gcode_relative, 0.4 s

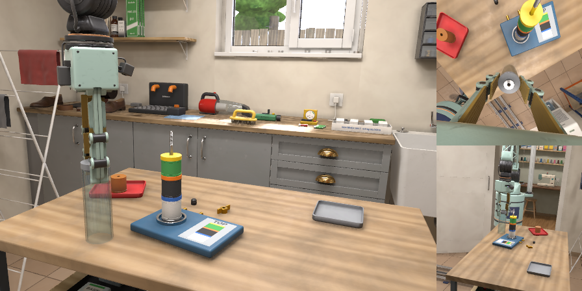R 555 -220 1010, 0 0 -100, 34 -94 0, 57. Base. Camera 689 -975 1220, 16 96 -21, 99 -16 3

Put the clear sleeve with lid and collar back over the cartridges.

G91 G1 X2.5 Y0.4 Z25.5 A0.0 B0.0 C0.0 S51.6
